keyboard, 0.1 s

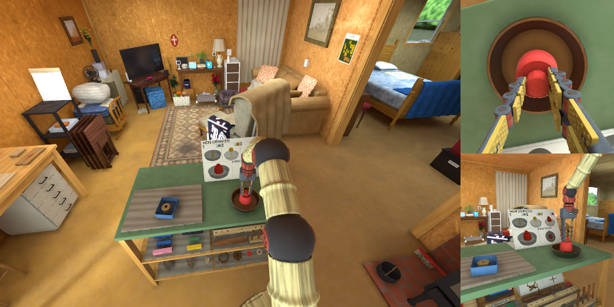R 100 900 739, 0 100 -1, -100 0 6, 32. Camera 1010, 0 63 78, 100 0 0

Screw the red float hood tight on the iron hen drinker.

> e12 x31
